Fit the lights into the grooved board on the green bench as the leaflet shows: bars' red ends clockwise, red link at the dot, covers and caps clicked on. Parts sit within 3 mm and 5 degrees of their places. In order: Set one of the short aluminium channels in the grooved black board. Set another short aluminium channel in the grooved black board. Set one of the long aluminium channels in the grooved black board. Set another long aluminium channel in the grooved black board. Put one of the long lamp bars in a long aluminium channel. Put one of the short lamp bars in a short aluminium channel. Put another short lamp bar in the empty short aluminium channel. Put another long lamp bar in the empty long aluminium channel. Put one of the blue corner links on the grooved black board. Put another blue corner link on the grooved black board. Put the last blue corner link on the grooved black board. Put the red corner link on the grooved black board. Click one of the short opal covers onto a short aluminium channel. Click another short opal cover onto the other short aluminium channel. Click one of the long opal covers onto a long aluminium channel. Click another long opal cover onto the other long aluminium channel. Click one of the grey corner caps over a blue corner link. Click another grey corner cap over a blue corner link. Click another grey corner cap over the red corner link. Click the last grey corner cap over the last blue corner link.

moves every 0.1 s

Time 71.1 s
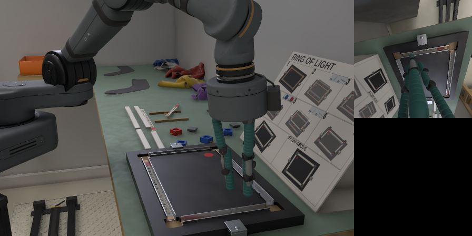C517 R531577393512599503434510426028e477489425

R490496547499492501500
R487498556499490501500
R486499560499489501500
R486500561499489502500
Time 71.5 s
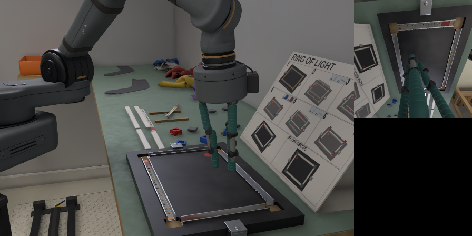C517 R525576416511599503445508417028e470482442

R486500562499489502500
R486500561499489502500
R486500562499489502500
R486500561499489502500
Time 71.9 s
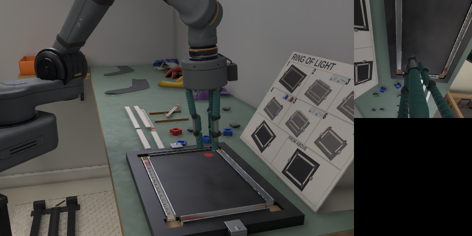C517 R518576443509600502460505409028e462478459

R486500561499489502500
R486500561499489502500
R487500561500489502500
R487500562500489501500
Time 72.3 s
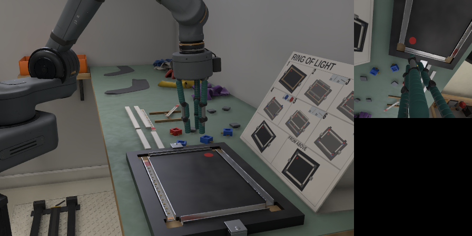C517 R512576469506600502476503403028e455476473

R486500561500489501500
R486500562500489502500
R486500561499489502500
R486501561499489501500
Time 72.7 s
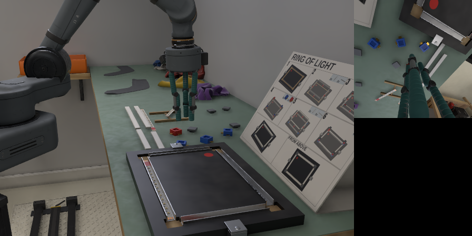C517 R505576496504600501492501400028e450476486

R486500562500489501500
R486500561501489501500
R487500561501489501500
R487500560500489501500e497513531
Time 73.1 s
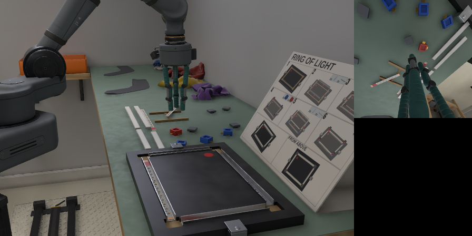C517 R498576523502600500509500400028e447479499

R486501560500489501500
R486505558501490501500
R489510552501491501500
R493518537501493501500
